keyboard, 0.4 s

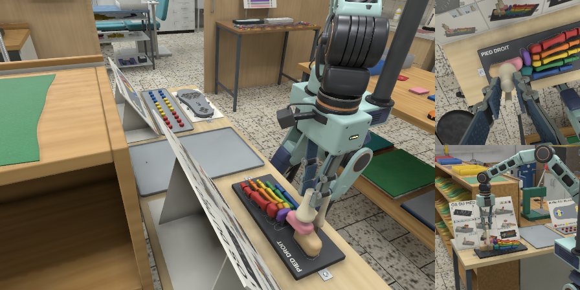R 194 364 395, 1 100 0, -39 0 92, 23. Base. Camera 1389, 1 55 83, 100 -3 0

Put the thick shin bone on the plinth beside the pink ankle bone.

> d1 f4 w1 x22
